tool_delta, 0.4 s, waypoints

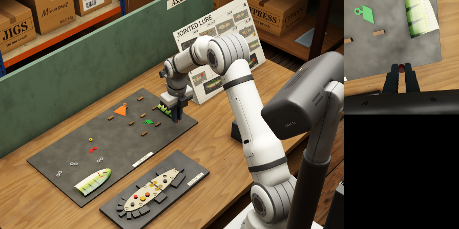R 18 1245 1410, 1 100 0, 79 0 62, 10. Base. Camera 1312, 0 66 75, 100 0 0

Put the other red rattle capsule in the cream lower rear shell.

R403394483500500503497 B500500500
